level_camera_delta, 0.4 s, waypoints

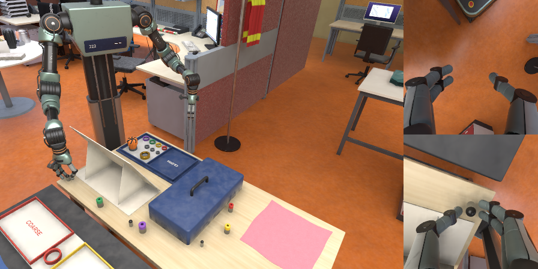R -610 938 1022, 1 100 0, -97 1 25, 29, tips 0 -24 146, 12 22 147, -12 22 147. L -25 874 1562, 0 100 0, 10 0 99, 66, tips 0 42 145, 12 -41 147, -12 -40 147. Base. Camera 966, 2 55 84, 100 -4 0

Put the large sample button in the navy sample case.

R500500498500500500501t500500500i500500500m500500500 L500500500500500500501t500500500i500500500m500500500 B500500500
